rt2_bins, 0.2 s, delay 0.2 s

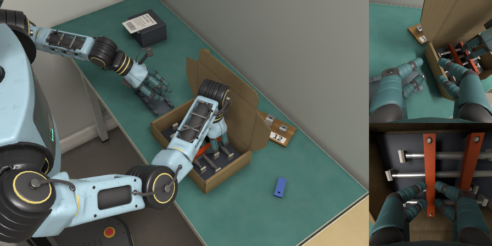R 522 18 843, 1 0 -100, -30 95 -1, 10, tips 19 -13 130, 19 13 130, -19 14 130, -19 -13 130. L 435 214 913, 68 -29 -67, -10 -95 31, 26, tips 18 21 131, 19 -21 131, -19 -21 131, -19 21 131. Base. Camera 232 -585 1777, 20 59 -78, 94 -33 -1

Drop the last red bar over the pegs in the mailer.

0 128 128 128 128 128 128 211 128 125 128 128 132 128 128 131 128 128 124 128 128 128 128 128 128 128 196 128 128 128 128 128 128 128 128 128 128 128 128 128 128 128
